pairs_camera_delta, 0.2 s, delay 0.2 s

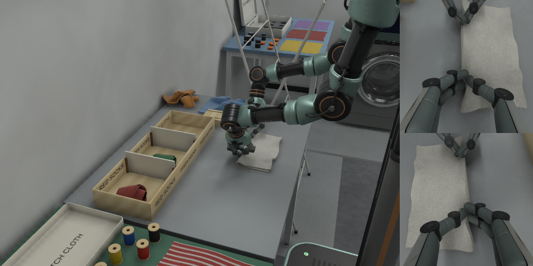R 201 5 1531, -16 99 -1, -93 -14 35, 0, tips 0 -6 144, 12 4 145, -12 9 146. L 157 69 1420, 23 50 83, 92 17 -36, 0, tips 0 7 143, 12 -4 144, -12 -8 146. Base. Camera 800, -1 -87 -50

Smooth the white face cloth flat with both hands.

R: position x=-42 y=-7 z=+15 rotation rx=+1.5 ry=+0.2 rz=+0.5 grip=+1 thumb thumb_x=+0 thumb_y=+4 thumb_z=-2 index index_x=+0 index_y=-1 index_z=+0 middle middle_x=+0 middle_y=-5 middle_z=-2 | L: position x=-42 y=-7 z=+15 rotation rx=-0.6 ry=-1.4 rz=+1.5 thumb thumb_x=+0 thumb_y=-3 thumb_z=-1 index index_x=+0 index_y=+0 index_z=+0 middle middle_x=+0 middle_y=+4 middle_z=-2 | base forward=+0 left=+0 turn_left=+0.0
